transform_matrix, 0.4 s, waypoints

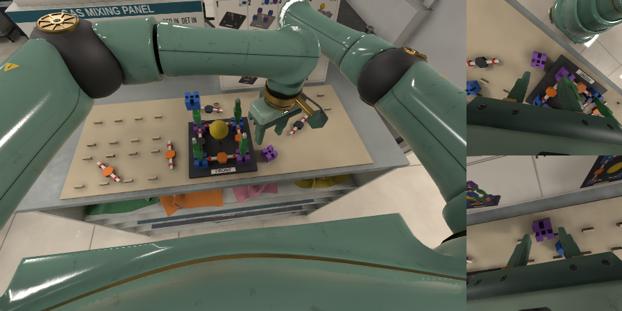R 630 -225 938, 0 -1 -100, 5 -100 0, 51. L 377 -127 1006, -1 1 -100, -39 92 1, 51. Base. Camera 120 -7 1389, 47 -5 -88, -11 -99 0
right matrix: 0.999 0.053 -0.003 0.630 0.053 -0.999 -0.005 -0.225 -0.003 0.005 -1.000 0.938; gripper: 0.051
left matrix: -0.920 -0.393 -0.008 0.377 -0.393 0.919 0.006 -0.127 0.005 0.009 -1.000 1.006; gripper: 0.051
base: 0.000 0.000 0.000

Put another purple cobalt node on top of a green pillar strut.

right matrix: 0.999 0.052 0.005 0.631 0.053 -0.999 -0.008 -0.225 0.004 0.008 -1.000 0.939
left matrix: -0.919 -0.393 0.003 0.375 -0.393 0.919 0.002 -0.146 -0.003 0.001 -1.000 0.924
